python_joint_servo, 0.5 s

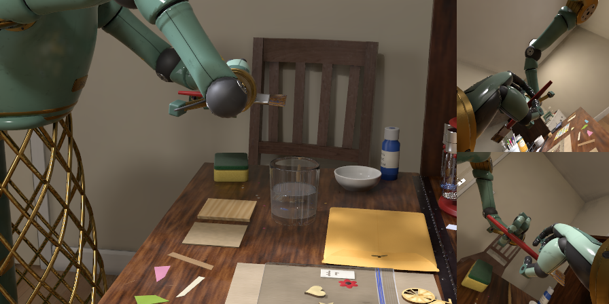R joints 104 4 -13 66 -92 102 42, 425 -62 183, -7 77 -64, 6 64 76, 15, tips 14 19 91, 14 58 91, 5 37 57. L joints 42 23 124 79 -29 -51 -100, 374 -74 185, -5 -91 -42, 2 42 -91, 0, tips 15 -28 90, 16 -45 91, 6 -37 53. Torso joints 663. Camera 608 -1159 397, -17 95 -27, 98 18 0
right.servo_j([1.809, 0.077, -0.228, 1.151, -1.598, 1.783, 0.728])
right.gripper.move(0.015)
right.move_thumb(0.014, 0.019, 0.091)
right.move_index(0.014, 0.058, 0.091)
right.move_middle(0.005, 0.037, 0.057)
left.servo_j([0.736, 0.398, 2.164, 1.384, -0.500, -0.898, -1.743])
left.gripper.move(0.000)
left.move_thumb(0.015, -0.028, 0.090)
left.move_index(0.016, -0.045, 0.091)
left.move_middle(0.006, -0.037, 0.053)
torso.move(0.663)

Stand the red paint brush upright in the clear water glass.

right.servo_j([1.868, 0.149, -0.226, 1.160, -1.657, 1.801, 0.763])
right.gripper.move(0.018)
right.move_thumb(0.013, 0.019, 0.090)
right.move_index(0.014, 0.060, 0.091)
right.move_middle(0.005, 0.037, 0.062)
left.servo_j([0.740, 0.400, 2.161, 1.396, -0.498, -0.874, -1.721])
left.move_thumb(0.016, -0.034, 0.088)
left.move_index(0.017, -0.040, 0.089)
torso.move(0.662)
